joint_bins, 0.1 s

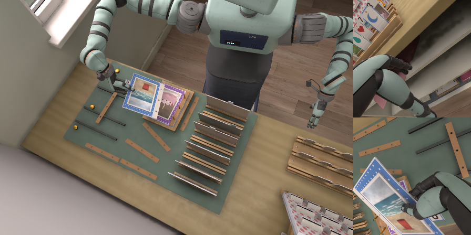R joints 104 115 -96 100 -70 87 -130, 443 -406 952, -5 90 -43, 28 -40 -87, 0, tips 13 32 104, 17 45 105, 3 45 105. L joints -35 43 22 142 58 -66 35, 287 383 721, -1 0 -100, -100 0 1, 81, tips 13 10 103, 18 -89 104, 3 -90 105. Torso joints 141. Base. Camera 839 -5 1832, -34 -19 -92, -26 96 -10

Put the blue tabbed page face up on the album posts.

123 132 121 132 142 120 131 0 128 128 128 128 128 128 128 128 128 128 128 128 128 128 128 128 255 128 128 128 128 128 128 128 128 128 128 128 128 128
